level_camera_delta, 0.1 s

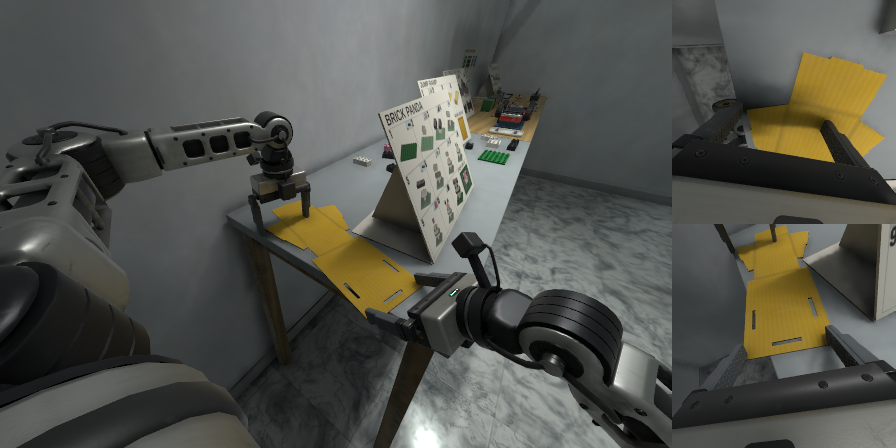R 105 327 254, -50 58 65, 79 0 61, 110. L -125 329 479, -2 100 -1, 80 2 60, 109. Base. Head 38 36. Camera 345, 0 58 81, 100 0 0

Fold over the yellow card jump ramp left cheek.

R501504501499500499500 L499511499501500498501 B500500500
